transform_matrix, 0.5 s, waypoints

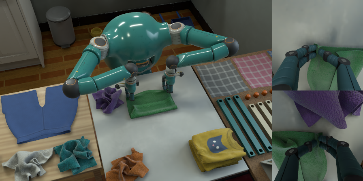R 326 -114 797, -1 -1 -100, -100 1 1, 3, tips 0 -9 142, 12 10 144, -12 12 144. L 332 111 797, -1 0 -100, 100 -1 -1, 4, tips 0 10 142, 12 -11 144, -12 -11 144. Base. Camera 1166 -357 1993, -58 19 -79, 29 96 2
right matrix: -0.009 -1.000 -0.010 0.326 -1.000 0.009 -0.006 -0.114 0.006 0.010 -1.000 0.797; gripper: 0.003; thumb: 0.000 -0.009 0.142; index: 0.012 0.010 0.144; middle: -0.012 0.012 0.144
left matrix: 0.013 1.000 -0.009 0.332 1.000 -0.013 0.003 0.111 0.003 -0.009 -1.000 0.797; gripper: 0.004; thumb: 0.000 0.010 0.142; index: 0.012 -0.011 0.144; middle: -0.012 -0.011 0.144
base: 0.000 0.000 0.000

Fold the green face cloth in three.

right matrix: -0.009 -1.000 -0.009 0.332 -1.000 0.009 -0.006 -0.115 0.007 0.009 -1.000 0.795; gripper: 0.000; thumb: 0.000 -0.003 0.140; index: 0.012 0.004 0.143; middle: -0.012 0.005 0.143
left matrix: 0.013 1.000 -0.008 0.337 1.000 -0.013 0.003 0.111 0.003 -0.008 -1.000 0.794; gripper: 0.000; thumb: 0.000 0.004 0.140; index: 0.012 -0.005 0.143; middle: -0.012 -0.005 0.143
